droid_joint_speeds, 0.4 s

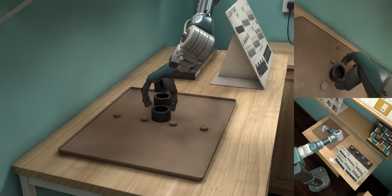R joints 15 94 -46 110 43 -73 118, 368 -536 49, 0 -1 -100, 15 -99 1, 66, tips 15 6 124, 23 87 126, 6 87 126, -10 40 66, -21 39 60. Torso joints 777. Base. Camera 1167 64 494, -71 -58 -39, -62 78 -3

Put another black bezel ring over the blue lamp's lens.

[-0.04, -0.10, -0.03, -0.08, -0.10, 0.03, 0.03, 0.31, 0.000, 0.000, 0.000, 0.000, 0.000, 0.000, 0.000, 0.000, 0.000, 0.000, 0.000, 0.000, 0.000, 0.000, 0.000, 0.000, 0.000, 0.000, 0.000]
